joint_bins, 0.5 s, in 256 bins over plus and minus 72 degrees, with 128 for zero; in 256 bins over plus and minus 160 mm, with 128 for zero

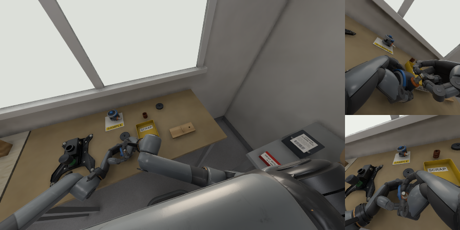R joints 7 12 -58 111 5 -59 88, 399 159 85, -20 73 -66, 95 -2 -31, 9, tips 15 28 107, 25 63 108, 6 43 68, -13 41 61. L joints -3 65 -42 98 -155 -23 -77, 424 163 38, 20 -94 -28, -97 -22 4, 51, tips 20 -10 124, 27 -86 125, 6 -67 125, -15 -70 121. Torso joints 715. Base. Camera 122 -20 664, 60 -17 -78, -27 -96 0

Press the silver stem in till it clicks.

154 127 110 128 116 89 145 21 129 128 129 128 126 129 128 128 130 128 128 131 133 131 120 127 138 126 123 95 127 128 128 128 128 128 128 128 128 128 128 128 128 128 128 128
